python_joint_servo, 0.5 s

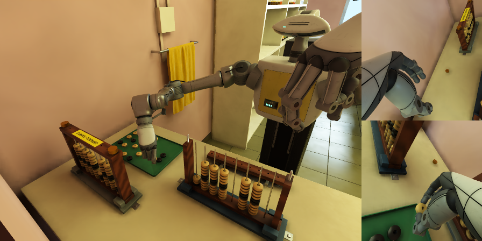R joints 52 59 -37 98 86 -69 -14, 698 -272 61, 0 0 -100, 57 82 0, 11, tips 17 32 122, 18 70 123, 7 48 71, -11 44 64. L joints 98 58 -46 84 91 -91 21, 702 210 434, 0 0 -100, -87 50 0, 54, tips 13 -16 134, 26 -86 135, 6 -86 135, -11 -44 71. Torso joints 587. Base. Camera 1015 250 577, -59 -64 -49, -71 70 -6
right.servo_j([0.913, 1.023, -0.652, 1.702, 1.495, -1.203, -0.238])
right.gripper.move(0.011)
right.move_thumb(0.017, 0.032, 0.122)
right.move_index(0.018, 0.070, 0.123)
right.move_middle(0.007, 0.048, 0.071)
right.move_ring(-0.011, 0.044, 0.064)
left.servo_j([1.707, 1.010, -0.809, 1.457, 1.583, -1.596, 0.362])
left.gripper.move(0.054)
left.move_thumb(0.013, -0.016, 0.134)
left.move_index(0.026, -0.086, 0.135)
left.move_middle(0.006, -0.086, 0.135)
left.move_ring(-0.011, -0.044, 0.071)
torso.move(0.587)
base.move(0.000, 0.000, 0.000)

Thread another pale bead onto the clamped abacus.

right.servo_j([1.084, 1.020, -0.669, 1.895, 1.317, -1.341, 0.345])
right.gripper.move(0.000)
right.move_thumb(0.017, 0.037, 0.121)
right.move_index(0.019, 0.066, 0.122)
right.move_middle(0.007, 0.048, 0.070)
right.move_ring(-0.011, 0.045, 0.063)
left.move_thumb(0.012, -0.015, 0.134)
left.move_middle(0.007, -0.086, 0.135)
left.move_ring(-0.011, -0.044, 0.072)
